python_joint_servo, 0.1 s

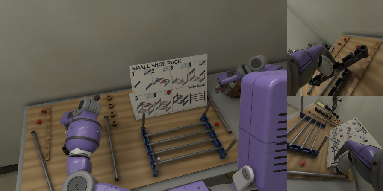R joints 105 51 -63 75 105 -78 -50, 583 -243 167, 0 0 -100, 34 94 0, 11, tips 15 28 124, 15 65 126, 7 43 74, -10 40 66. L joints 102 64 -70 82 45 -88 80, 575 498 135, 0 1 -100, -43 -91 -1, 7, tips 15 -32 124, 15 -63 125, 7 -44 64, -10 -43 56. Torso joints 389. Base. Camera 18 352 982, 60 -19 -77, -26 -96 3
right.servo_j([1.826, 0.887, -1.101, 1.308, 1.826, -1.360, -0.864])
right.gripper.move(0.011)
right.move_thumb(0.015, 0.028, 0.124)
right.move_index(0.015, 0.065, 0.126)
right.move_middle(0.007, 0.043, 0.074)
right.move_ring(-0.010, 0.040, 0.066)
left.servo_j([1.786, 1.112, -1.213, 1.424, 0.780, -1.533, 1.404])
left.gripper.move(0.007)
left.move_thumb(0.015, -0.032, 0.124)
left.move_index(0.015, -0.063, 0.125)
left.move_middle(0.007, -0.044, 0.064)
left.move_ring(-0.010, -0.043, 0.056)
torso.move(0.389)
base.move(0.000, 0.000, 0.000)

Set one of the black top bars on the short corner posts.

right.servo_j([1.827, 0.888, -1.101, 1.309, 1.825, -1.360, -0.864])
right.move_index(0.015, 0.065, 0.125)
right.move_ring(-0.010, 0.040, 0.065)
left.servo_j([1.851, 1.183, -1.210, 1.655, 0.867, -1.551, 1.285])
left.gripper.move(0.000)
left.move_thumb(0.016, -0.049, 0.118)
left.move_index(0.018, -0.046, 0.119)
left.move_middle(0.007, -0.045, 0.062)
left.move_ring(-0.010, -0.043, 0.055)
